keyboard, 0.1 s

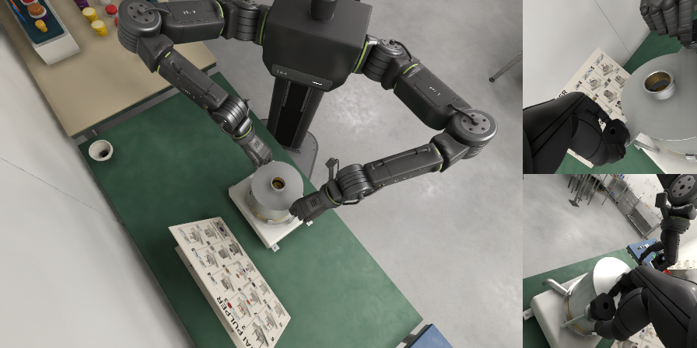R 52 818 366, -2 100 1, 83 2 -55, 19, tips 10 16 104, 14 59 105, 5 37 58, -8 34 53, -17 33 48. L 173 817 208, 2 100 1, 93 -2 37, 19, tips 12 -18 104, 12 -62 105, 5 -36 59, -8 -34 53, -17 -33 48. Base. Camera 1844, 7 93 36, 100 -7 0

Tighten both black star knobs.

R> e10 j1 x15 middle 0 0 -2 L> e10 x15 index -1 -1 1
